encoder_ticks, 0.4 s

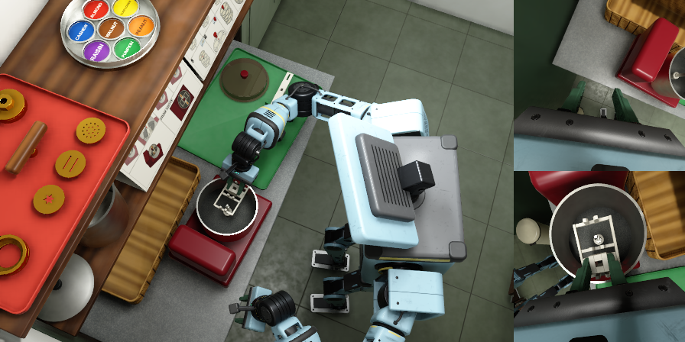R joints 73 32 -57 102 -109 90 -5, 489 -100 231, 16 33 -93, 91 -42 1, 29. L joints 100 70 -78 128 -103 83 51, 432 301 320, 43 -5 -90, -13 -99 -1, 50. Torso joints 506. Base. Camera 417 470 1797, 0 -38 -93, -100 -7 3
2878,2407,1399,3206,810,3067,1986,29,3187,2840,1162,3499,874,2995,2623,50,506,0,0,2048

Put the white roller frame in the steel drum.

2900,2329,1374,3129,784,3056,1989,0,3188,2838,1162,3501,874,2997,2625,50,506,0,0,2048
